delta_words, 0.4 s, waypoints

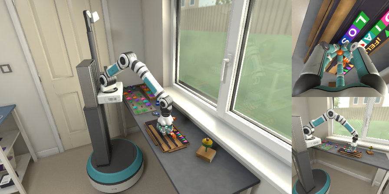R 96 726 957, -4 100 9, 100 3 4, 16, tips 0 -17 146, 15 -5 146, 9 12 146, -10 13 147, -16 -6 146. Base. Camera 776, -2 42 91, 100 6 0

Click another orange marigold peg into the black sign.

R left 1 down 3 tipaway 0 close 14t500519488i474509481m484476480r517476479l526509480 B500500500
